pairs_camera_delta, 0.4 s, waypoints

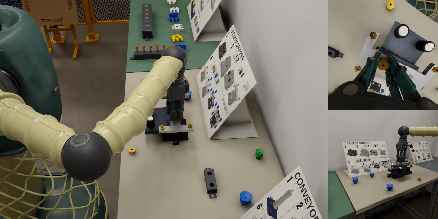R 40 11 1345, 3 76 65, -24 -63 74, 25. Camera 1017, -3 -76 -65

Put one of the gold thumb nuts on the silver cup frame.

position x=-1 y=+0 z=+0 rotation rx=+1.6 ry=+37.4 rz=+31.9 grip=-25
